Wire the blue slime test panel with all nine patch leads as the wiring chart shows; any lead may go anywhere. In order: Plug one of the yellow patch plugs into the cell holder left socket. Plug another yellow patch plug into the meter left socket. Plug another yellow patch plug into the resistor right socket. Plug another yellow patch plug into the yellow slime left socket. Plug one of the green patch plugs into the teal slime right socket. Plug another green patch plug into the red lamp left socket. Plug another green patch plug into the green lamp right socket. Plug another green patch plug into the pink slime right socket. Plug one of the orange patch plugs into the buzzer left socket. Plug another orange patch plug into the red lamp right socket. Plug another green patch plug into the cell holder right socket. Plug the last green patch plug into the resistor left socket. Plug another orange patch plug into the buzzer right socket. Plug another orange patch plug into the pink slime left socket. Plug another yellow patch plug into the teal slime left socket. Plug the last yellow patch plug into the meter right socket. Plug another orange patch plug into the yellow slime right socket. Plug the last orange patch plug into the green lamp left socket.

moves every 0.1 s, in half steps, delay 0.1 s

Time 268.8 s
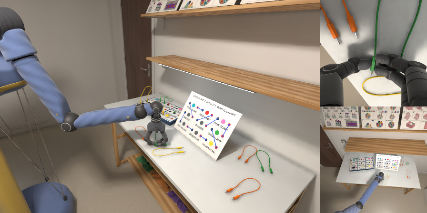C525 R498673474500600500600500508006t500484659i515512660m485512660e369630471

R498498498t500500499i500499500m500499500
Rt500501498i500498498m500499498
R496500498t500504498i500496498m500497498
hold
hold
hold
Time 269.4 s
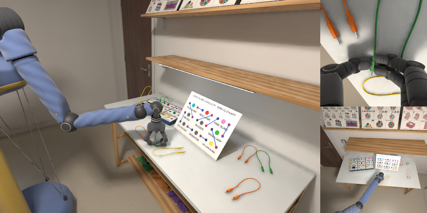C525 R497673474500600500600500508003t500485659i515510660m485511660e368630471

R498500500
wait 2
R498492498
R498484500
R499470506502502498500
R498458516502504496500
R500444536503510490500t500504498i500497498m500496499
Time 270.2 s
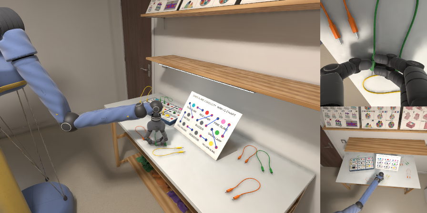C525 R498669475501600501600499507002t500486659i515509660m485511660e369630472

R503434558504518485500
R506428582508524481500t500505497i500496498m500495498
R507428596509528477500
R511434605513532474500
R515444609515536474500
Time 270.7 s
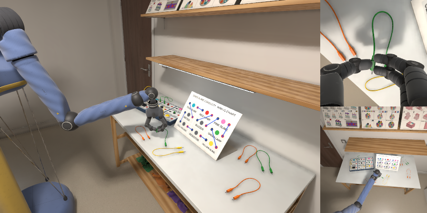C525 R500654492516599503598485489002t500486659i515509660m485510660e366631475

R522458614517538474500
R530472615519540472500
R534486619523542471500
R537494621527544471500
R537494622529542470500
